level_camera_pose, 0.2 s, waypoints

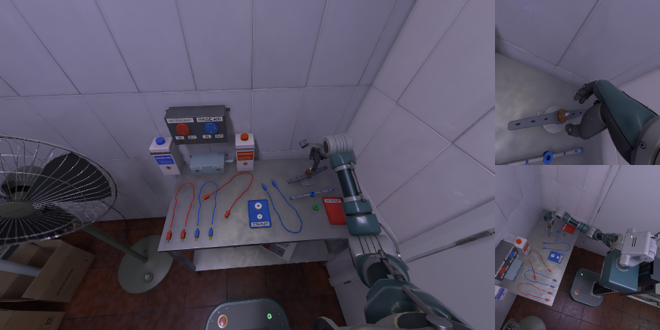R 299 554 519, 0 100 0, 21 0 98, 53, tips 15 13 125, 23 80 125, 6 81 126, -10 41 66, -21 40 59. Base. Camera 679, 0 74 67, 100 0 0
R575639380500600500521500598053t500500500i500500500m500500500r500500500l500500500 B500500500

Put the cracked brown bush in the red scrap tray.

R575644380500600500520500598042t500505500i500495500m500495500r500500499
